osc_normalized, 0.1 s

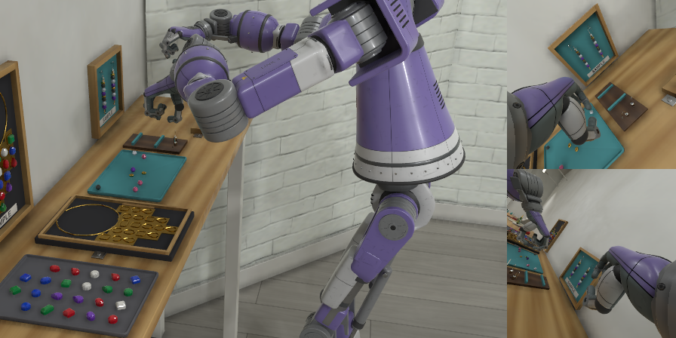R 614 -134 155, 26 62 -74, 30 68 67, 8, tips 17 31 106, 18 64 108, 6 43 74, -10 40 66. L 487 132 93, 1 0 -100, -100 2 -1, 8, tips 17 -30 107, 18 -63 108, 7 -43 74, -10 -40 66. Base. Camera -265 1495 729, 32 -84 -44, -93 -37 4

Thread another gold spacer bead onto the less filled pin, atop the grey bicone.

[0.000, 0.000, 0.000, 0.000, 0.000, 0.000, 0.83, 0.000, 0.000, 0.000, 0.000, 0.000, 0.000, 0.000, 0.000, 0.000, 0.000, 0.000, 0.000, 0.007, 0.137, -0.033, 0.005, 0.010, -0.011, 0.83, 0.000, 0.000, 0.000, 0.000, 0.000, 0.000, 0.000, 0.000, 0.000, 0.000, 0.000, 0.000, 0.000, 0.000, 0.000]
